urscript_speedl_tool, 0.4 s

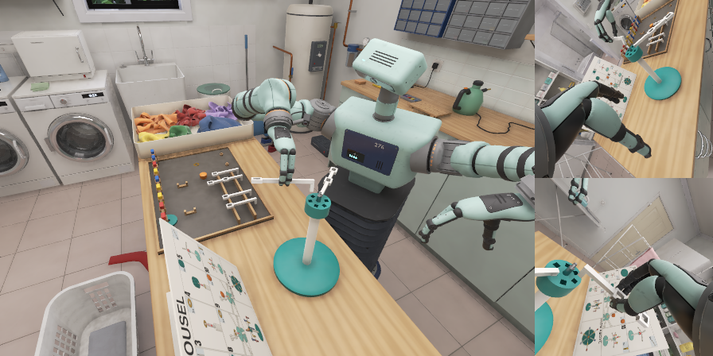R 46 337 444, -1 94 -35, 8 -35 -93, 13, tips 13 25 104, 17 50 106, 3 51 105. L 332 339 284, 0 100 -1, 97 0 -22, 81, tips 13 10 103, 18 -89 104, 3 -90 105. Base. Camera 647, 1 60 80, 100 -2 0

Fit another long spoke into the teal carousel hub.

speedl(in_tool([0.006, 0.004, 0.030, 0.00, 0.00, 0.00]), a=5) # right
rq_move(255) # right
set_thumb([0.000, 0.000, 0.000]) # right
set_index([0.000, 0.000, 0.000]) # right
set_middle([0.000, 0.000, 0.000]) # right
speedl(in_tool([0.002, -0.001, -0.001, 0.00, 0.00, 0.00]), a=5) # left
rq_move(0) # left
set_thumb([0.000, 0.000, 0.000]) # left
set_index([0.000, 0.000, 0.000]) # left
set_middle([0.000, 0.000, 0.000]) # left
set_base([0.000, 0.000, 0.000])
